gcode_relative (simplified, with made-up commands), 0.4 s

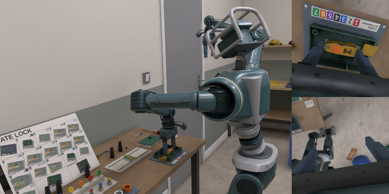R 311 -358 504, 0 0 -100, 0 -100 0, 110. L 357 100 36, 0 -1 -100, -1 100 -1, 73. Base. Camera -287 1182 595, 57 -79 -21, -82 -58 -5

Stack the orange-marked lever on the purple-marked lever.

T2 G91 G1 X-0.1 Y0.1 Z-5.2 A0.0 B0.0 C0.0 S68.6
